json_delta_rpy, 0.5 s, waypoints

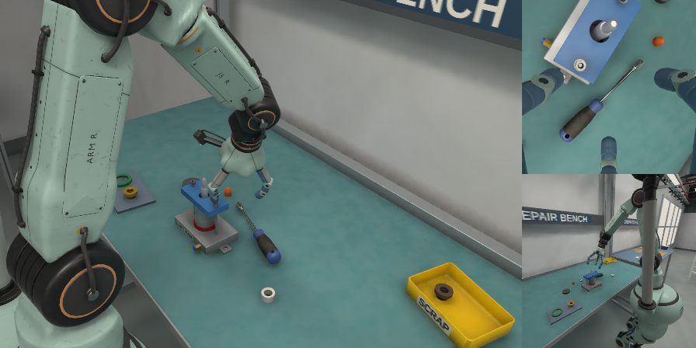R 376 125 1019, 12 37 -92, 99 3 14, 95, tips 0 -55 147, 48 28 147, -48 28 147. Base. Camera -145 -513 1591, 57 61 -55, 74 -67 3

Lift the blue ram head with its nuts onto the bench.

{"arm": {"position": {"x": -17.7, "y": 61.6, "z": 23.0}, "rotation": {"roll": -21.5, "pitch": 6.5, "yaw": -7.2}, "thumb": {"thumb_x": 0.0, "thumb_y": -0.1, "thumb_z": 0.0}, "index": {"index_x": 0.1, "index_y": 0.5, "index_z": -0.3}, "middle": {"middle_x": 0.0, "middle_y": 0.5, "middle_z": -0.3}}}
